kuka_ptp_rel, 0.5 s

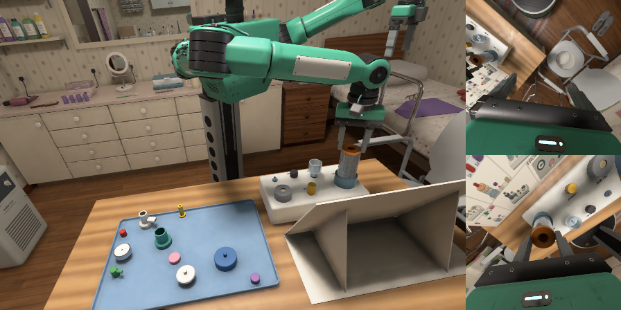R joints 103 22 -108 84 -76 79 118, 652 -83 207, 0 0 -100, -87 -50 0, 49. L joints 121 39 -102 92 -66 97 -128, 597 213 414, 0 0 -100, 0 100 0, 110. Torso joints 645. Base. Camera 927 -697 579, -69 49 -53, 62 78 -8

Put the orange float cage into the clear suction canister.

R: PTP_REL {A1 -0.37, A2 -0.05, A3 -0.15, A4 -0.12, A5 -0.33, A6 -0.34, A7 -0.03}
R: GRIP(62.2)
L: PTP_REL {A1 -0.02, A2 -0.04, A3 -0.01, A4 -0.08, A5 0.00, A6 0.01, A7 -0.04}
